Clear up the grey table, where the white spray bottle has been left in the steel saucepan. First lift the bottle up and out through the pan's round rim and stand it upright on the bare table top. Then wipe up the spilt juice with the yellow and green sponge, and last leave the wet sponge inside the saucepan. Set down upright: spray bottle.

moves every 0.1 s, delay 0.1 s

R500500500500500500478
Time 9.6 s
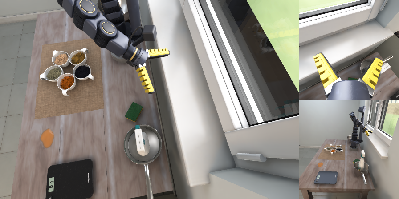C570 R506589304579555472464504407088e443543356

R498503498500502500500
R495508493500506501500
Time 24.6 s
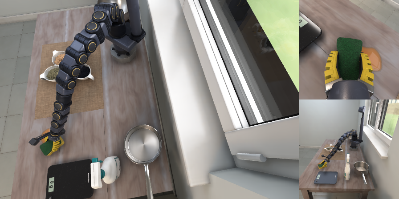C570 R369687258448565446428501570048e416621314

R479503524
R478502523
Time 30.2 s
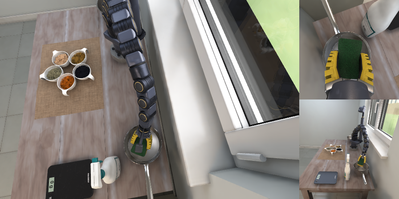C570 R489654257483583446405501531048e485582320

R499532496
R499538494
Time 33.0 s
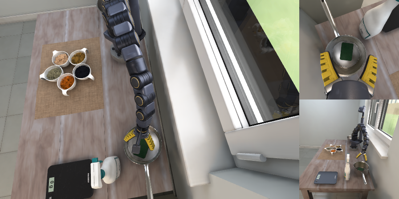C570 R487646257483583447405500531075e483577321

hold
hold
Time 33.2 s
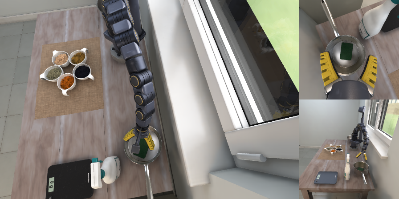C570 R487645257483583447405500531075e483576322

hold
hold
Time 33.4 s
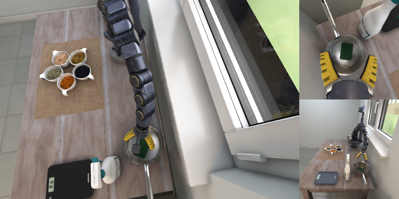C570 R487645257483583447405500531075e483576322

hold
hold
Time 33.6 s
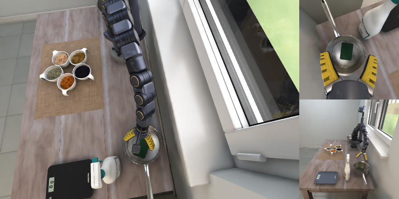C570 R487645257483583447405500531075e483576322

hold
hold
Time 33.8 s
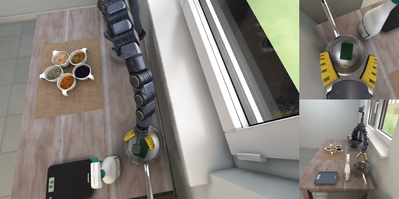C570 R487645257483583447405500531075e483576322

hold
hold
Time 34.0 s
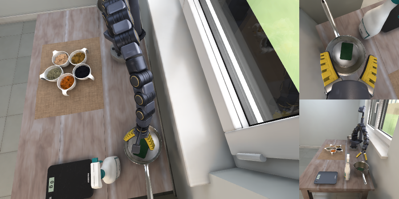C570 R487645257483583447405500531075e483576322

hold
hold
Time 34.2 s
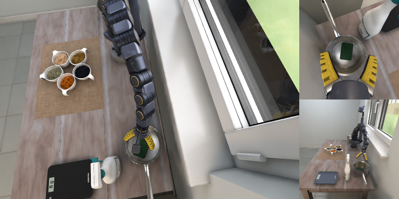C570 R487645257483583447405500531075e483576322

hold
hold
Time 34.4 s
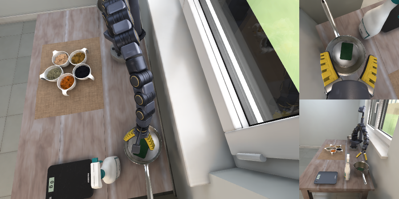C570 R487645257483583447405500531075e483576322

hold
hold
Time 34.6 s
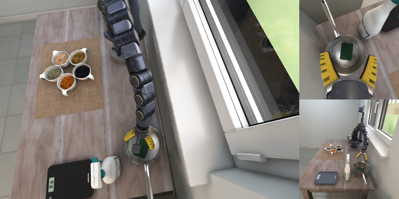C570 R487645257483583447405500531075e483576322

done
